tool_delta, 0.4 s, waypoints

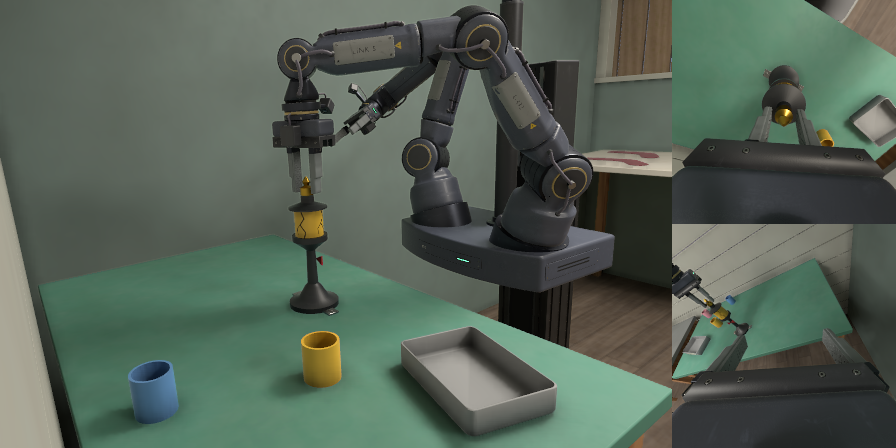R 14 80 1392, -64 46 -61, -52 32 79, 110. L -63 139 873, 0 100 0, 81 0 -58, 34. Base. Camera 375, -1 24 97, 100 5 0

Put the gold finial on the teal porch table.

R500500500500500500500 L499500500500500602500 B500500500
